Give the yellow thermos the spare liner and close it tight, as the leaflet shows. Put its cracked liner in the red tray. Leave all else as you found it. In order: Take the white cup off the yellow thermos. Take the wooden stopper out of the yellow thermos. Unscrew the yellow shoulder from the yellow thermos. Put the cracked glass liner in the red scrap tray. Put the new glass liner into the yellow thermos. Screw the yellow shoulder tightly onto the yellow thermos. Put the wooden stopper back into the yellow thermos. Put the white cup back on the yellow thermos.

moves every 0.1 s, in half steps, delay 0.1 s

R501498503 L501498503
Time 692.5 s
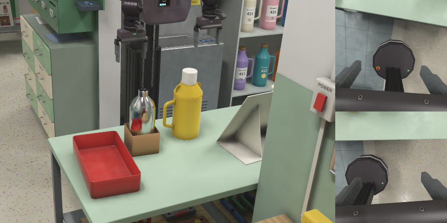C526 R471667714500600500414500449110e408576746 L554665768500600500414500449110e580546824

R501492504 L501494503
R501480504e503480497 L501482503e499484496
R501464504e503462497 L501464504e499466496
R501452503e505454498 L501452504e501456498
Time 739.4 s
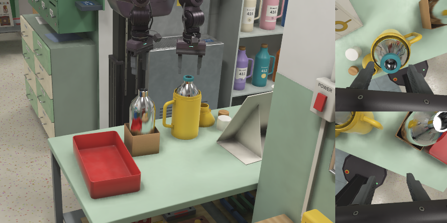C526 R481667680500600500443500418057e410583677 L530668681500600500400500502062e571572738

hold
hold
L502512505
L505526504
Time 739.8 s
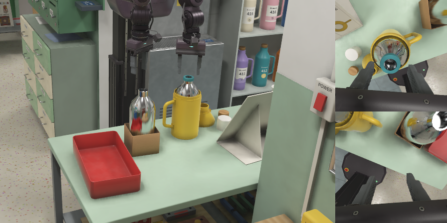C526 R481667680500600500443500418057e410582677 L529668681500600500400500502062e571572738

L505532504
L501530503
R501498503 L499518504
hold
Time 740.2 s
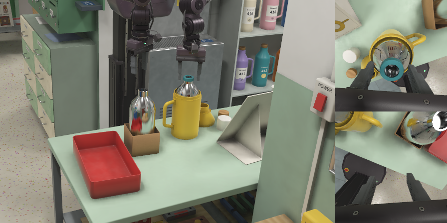C526 R481667680500600500443500418057e410582677 L530675681500600500400500502062e571575737

hold
L501498503500500500468
hold
hold
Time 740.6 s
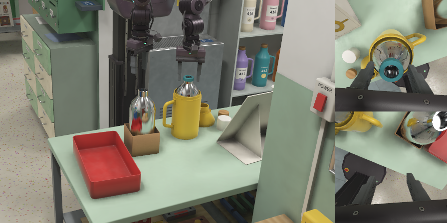C526 R481667680500600500443500418057e410582677 L530675681500600500400500502062e571576737

hold
hold
L501498504
hold
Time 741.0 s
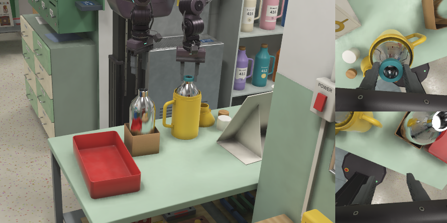C526 R481667680500600500443500418057e410582677 L530675681500600500400500502042e571576737

hold
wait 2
L501482503
L502468505
L512464513
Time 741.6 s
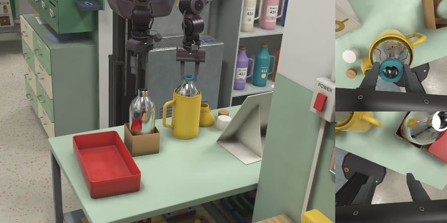C526 R481667680500600500443500418057e410582677 L530672681500600500400500502042e571574737

R503498503 L529468527
R518500504e520490497 L553478542e544480539
R536500506e541476493 L571490557e557486554
R561500507500500500500e568462493 L582496563e559494561
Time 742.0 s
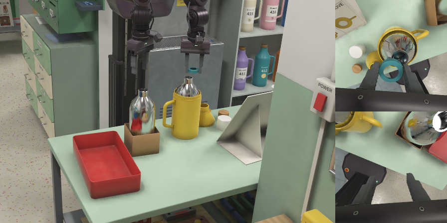C526 R483667680500600500443500418057e414580677 L538667688500600500400500502042e581570746

R580500507e592452499 L583496566e559496568
R592500505e604452505 L583496566e555496573
R594500506e603474509 L581496565e548498574
R594500506e598496510 L576496561e542500574
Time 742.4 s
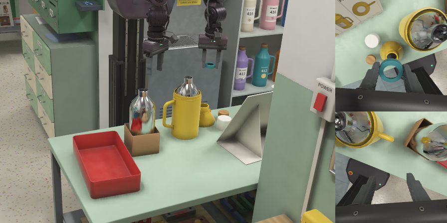C526 R502667681500600500443500418057e435571677 L557666702500600500400500502042e594569763

R592502505e595508515 L568496558e535502570
R590502504 L552496546e524504553
R583500506 L536498530e515506535
R562500505 L516498514e504500512
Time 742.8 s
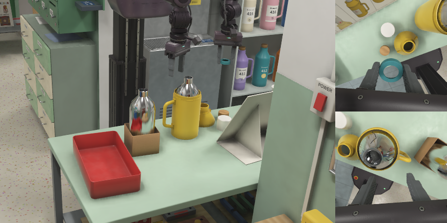C526 R522668681499600501443500418057e455572681 L570666712499600500400499502042e600570776

R540500501
R517498500
L496498501
hold
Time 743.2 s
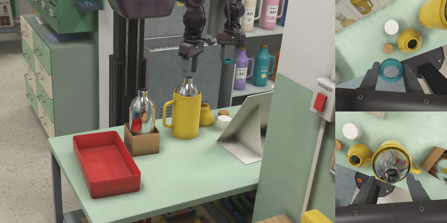C526 R530668682500600501443500418057e460573683 L572666713500600500400500502042e600570776

hold
R497514501
R497530501
R496534501
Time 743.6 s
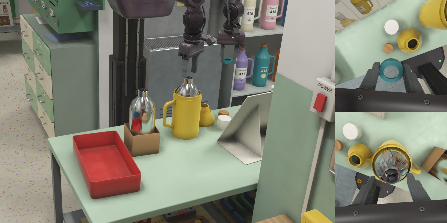C526 R530670682500600500443500418057e461575683 L572666714500600500400500502042e600570777

R496530501
R496518501
hold
hold
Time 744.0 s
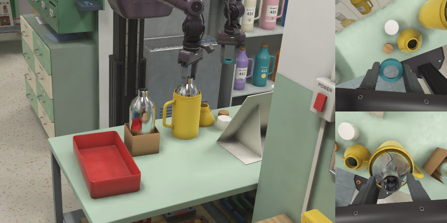C526 R530676681500600500443500418057e461578683 L572666713500600500400500502042e600570777

R497498503500500500465
hold
hold
hold
hold
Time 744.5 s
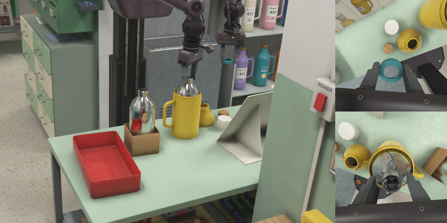C526 R530676682500600500443500418054e461578683 L572666713500600500400500502042e600570777

hold
hold
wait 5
R496498501
hold
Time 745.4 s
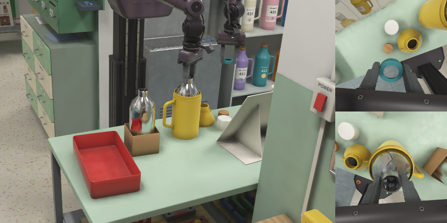C526 R530676682500600500443500418036e461578683 L572666713500600500400500502042e600570777

hold
R496498501
hold
R496496501
R496478501
R497454501
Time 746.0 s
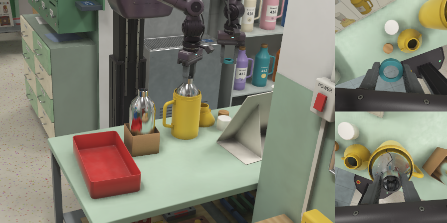C526 R530674681500600501443500418036e461577683 L572666713500600500400500502042e600570777

R497428503
R497406503e493440513
R496396501e494420523
R497396501e496418530
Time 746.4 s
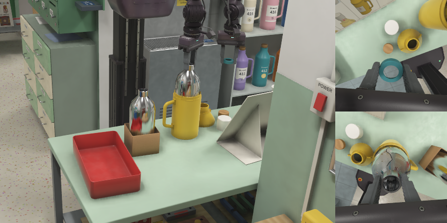C526 R530656681500600501443500418036e458564685 L572666713500600500400500502042e600570777

R497398501e495428532
R497398501e495428538
R494400500e494434540
R483406500e486436540
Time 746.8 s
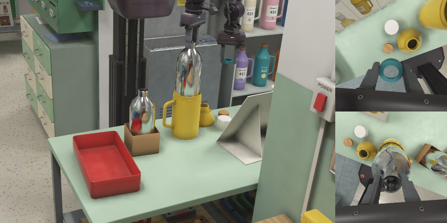C526 R530637682500600501443500418036e457552691 L572666713500600500400500502042e600570777

R448438498e452452517
R406476496e417476489
R385500495e402494478
R384506493e402500482
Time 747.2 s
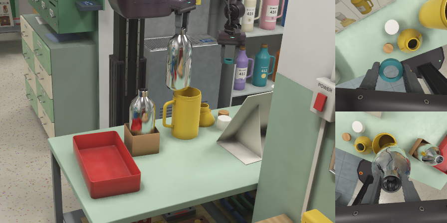C526 R513627681500600500443500418036e439541693 L572666713500600500400500502042e600570777

R388514494e405508487
R391524497e408514491
R394532499e411522494 L501498504
R397540497e414528497
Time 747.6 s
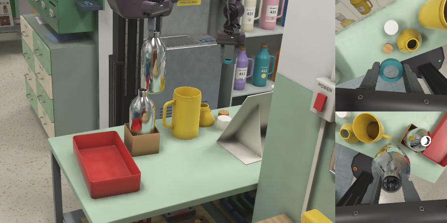C526 R489632679500600500443500418036e416544691 L572666713500600500400500502042e600570777

R400546488e422534500
R405548475
R410548460
R418546445
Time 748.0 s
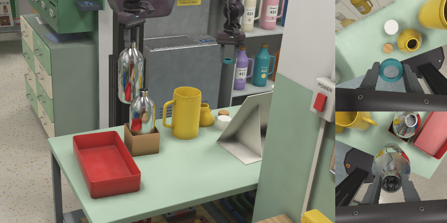C526 R468643674500600500443500418036e399553692 L572665713500600500400500502042e600570777

R430540428500504500500
R442530418500506500500
R457518406499510502500
R469506396497514501500
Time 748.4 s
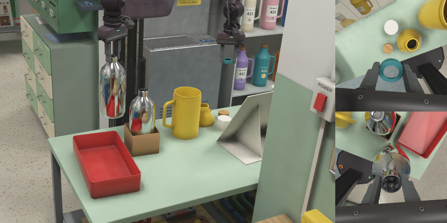C526 R455651655500600501440501420036e394559691 L571665713500600500400500502042e600570777

R479498391498516499500
R483498392498516499500
R484502395497516501500
R487506406497514501500
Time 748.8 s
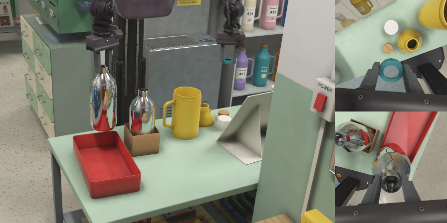C526 R450652631500600501430501428036e403561685 L572666713500600500400500502042e600570777

R492518438498508499500
R497528473498504499500e524530481
R499520496
hold
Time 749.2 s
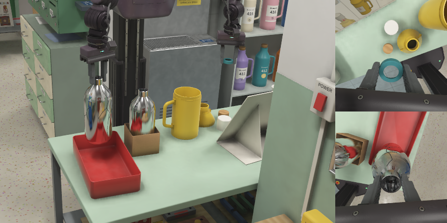C526 R449658622500600500427500431036e407566682 L572666713500600500400500502042e600570777

hold
hold
hold
hold
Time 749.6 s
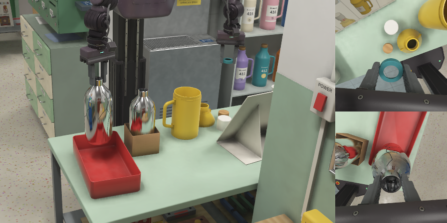C526 R449658622500600500427500431036e408566682 L572666713500600500400500502042e600570777

R503496503
R504496506
hold
hold
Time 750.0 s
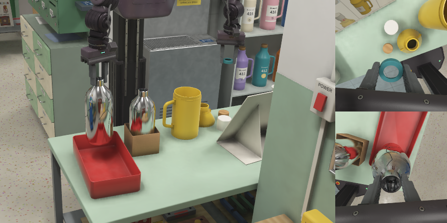C526 R450658622500600500427500431036e408566682 L572666713500600500400500502042e600570777

hold
R501512503e507518492
R499532502e507532487
R499556504
R499566504
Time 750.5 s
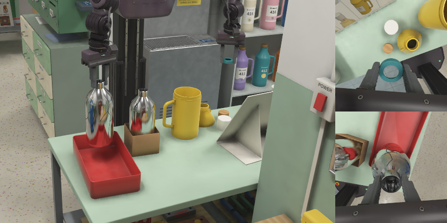C526 R450663622500600500427500431036e408571680 L572666713500600500400500502042e600570777

R498556506e508544488
R501538504
R501524504
R501516504500500500520
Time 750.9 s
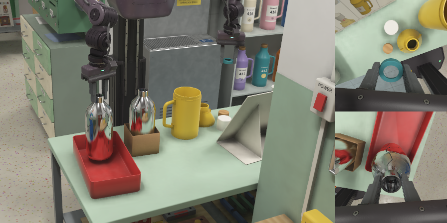C526 R449674622500600500427500431036e408577679 L572666713500600500400500502042e600570777

hold
R501500504
hold
hold
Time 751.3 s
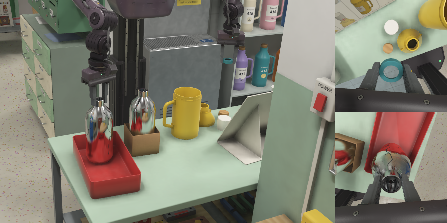C526 R450677622500600500427500431036e408578678 L572665713500600500400500502042e600570777

hold
hold
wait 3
R497498503
hold
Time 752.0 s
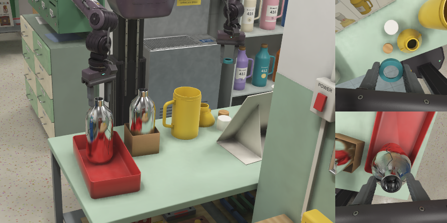C526 R449677623500600500427500431056e408578678 L572666713500600500400500502042e600570777

hold
hold
R501480503
R504464506500498500500
R523460519500496500500
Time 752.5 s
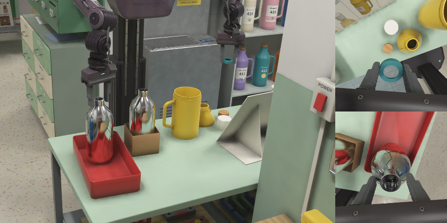C526 R450674622500600500427500431056e407577679 L572666713500600500400500502042e600570777

R545466535500492500500
R565480549500490500500
R580492556500488500500e534490493
R585500560499486502500e544494490
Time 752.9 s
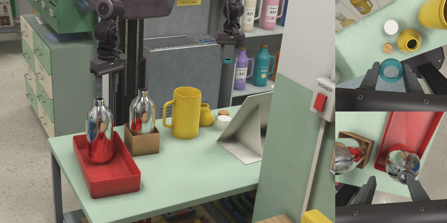C526 R458669629500600500431501428056e408575679 L571665713500600500400500502042e600570777

R585498560500486500500e546496491
R581500559500488500500e548498491
R574498554500488500500e549500492
R555498543501492498500e540500495
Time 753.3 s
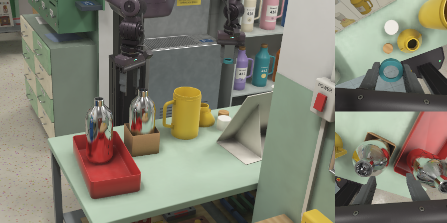C526 R479669642499600500440500420056e420573677 L572666713500600500400500502042e600570777

R536498530501494498500
R518498515
hold
hold
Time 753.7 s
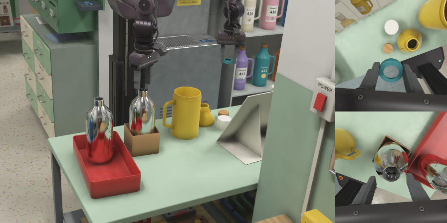C526 R487669648500600500443500418056e423573677 L572666713500600500400500502042e600570777

hold
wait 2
R497500501
hold
hold
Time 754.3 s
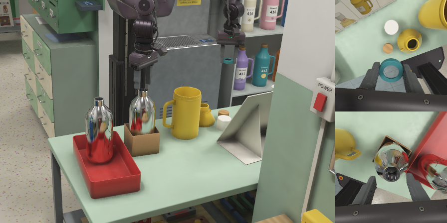C526 R486669647500600500443500418056e423573677 L572666713500600500400500502042e600570777

R497498501
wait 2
R500510500
R503524497
R503534499
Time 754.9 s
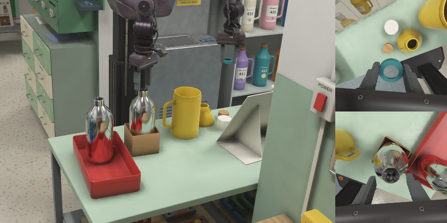C526 R487672647500600500443500418056e424574676 L572666713500600500400500502042e600570777

R500534500
R499522502
hold
hold
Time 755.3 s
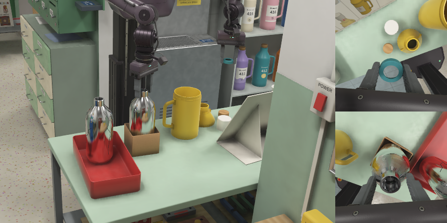C526 R487677646500600500443500418056e425577676 L572666713500600500400500502042e600570777

R497498503500500500465
hold
hold
hold
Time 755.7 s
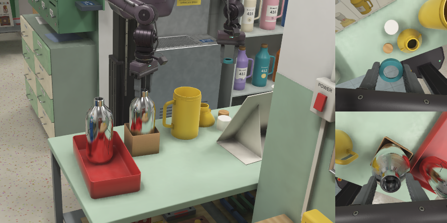C526 R487677646500600500443500418039e425577676 L572666713500600500400500502042e600570777

hold
hold
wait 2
R499480502
R499458502
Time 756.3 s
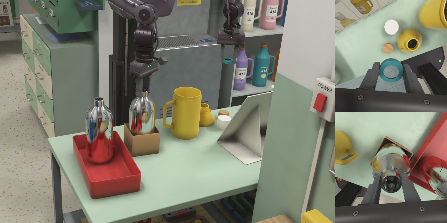C526 R487676647500600500443500418036e424577676 L572666713500600500400500502042e600570777

R499430502
R499406504e497456509
R499394504e500436517
R499392502e507430522
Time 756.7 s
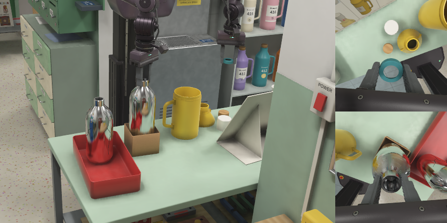C526 R487660647500600501443501418036e422567678 L572665713500600500400500502042e600569777

R499394502e511430527
R503394503e516426533
R515402516e525434532
R535412532e535442532
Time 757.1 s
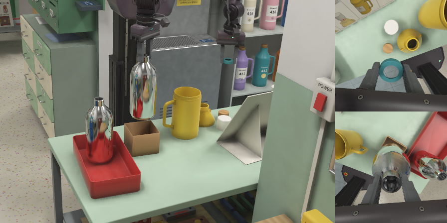C526 R487638647500600501443501418036e424551685 L572666713500600500400500502042e600570777

R557442550e548458528
R572470562e555476518
R578488566e560490511
R580492567e564486516
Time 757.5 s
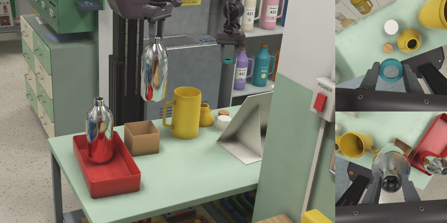C526 R501627658500600500443500418036e434544690 L572665713500600500400500502042e600570777

R578496568e567488520
R577496570e568498518
R574500567e569506516
R570500561
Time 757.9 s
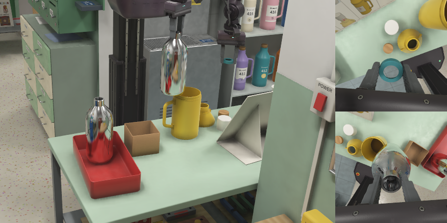C526 R519627673500600500443500418036e448543694 L572666713500600500400500502042e600570777

R553498547
R533498533
R511498517
R500496506
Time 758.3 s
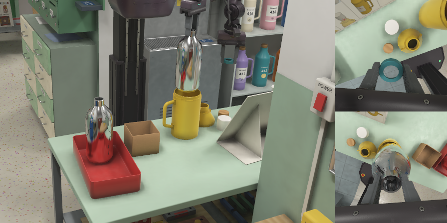C526 R530627682500600500443500418036e456544696 L572666714500600500400500502042e600570777

hold
R496496501
hold
hold
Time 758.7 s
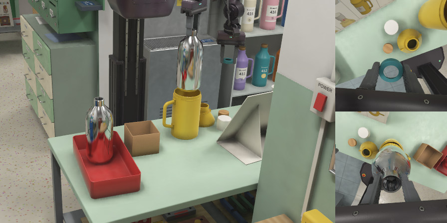C526 R530627682500600501443500418036e456544696 L572666713500600500400500502042e600570777

R497508503
R495520502
R496526501
R496530501
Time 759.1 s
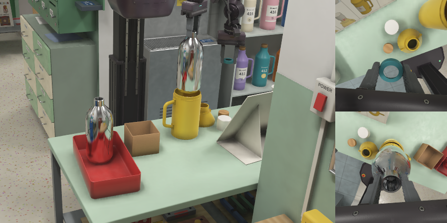C526 R530630682500600500443500418036e456546695 L572666714500600500400500502042e600570777

R497544503
R497560503e514528486
R495572502e516534485
R496580501e519542483
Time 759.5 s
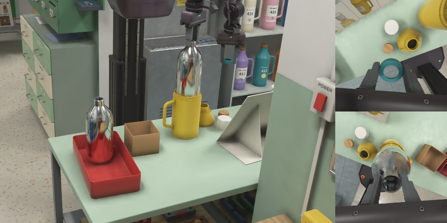C526 R530642682500600500443500418036e458552691 L572666713500600500400500502042e600570777

R495584502e521546484
R497582503e522546487
R497580503
R495576502
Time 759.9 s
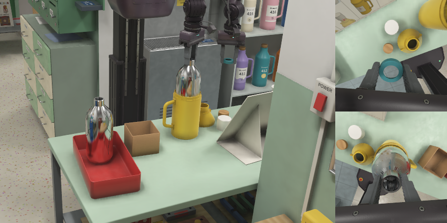C526 R530661682500600500443500418036e461562688 L572666713500600500400500502042e600570777

R496560501
R496540501
R497524503
R497518503498500499520
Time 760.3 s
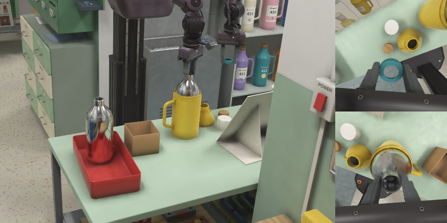C526 R530674682500600501443500418036e463568686 L572666713500600500400500502042e600570777

hold
R496500501
hold
hold
